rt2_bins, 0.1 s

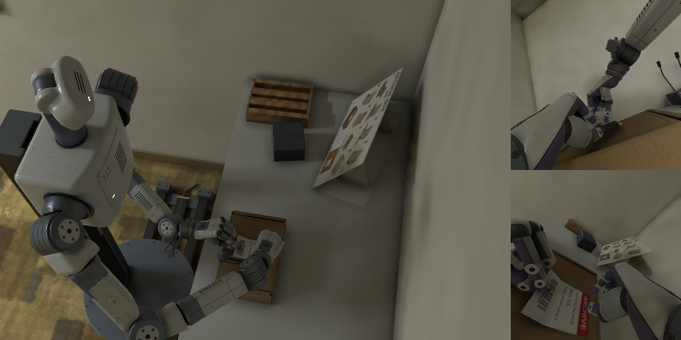R 530 24 112, 5 30 -95, 16 94 31, 6, tips 15 31 125, 15 62 125, 6 44 74, -10 40 66, -21 39 59. L 435 10 105, 88 -13 -46, -48 -13 -87, 0, tips 15 -39 124, 17 -49 125, 6 -45 62, -10 -43 56, -22 -42 51. Camera 686 -720 1793, -13 51 -85, 98 20 -3

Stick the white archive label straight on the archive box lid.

0 128 128 123 128 128 128 239 128 128 128 128 128 128 128 128 128 128 128 128 128 128 128 128 128 128 128 128 128 255 128 128 128 128 128 128 128 128 128 128 128 128 128 128 128
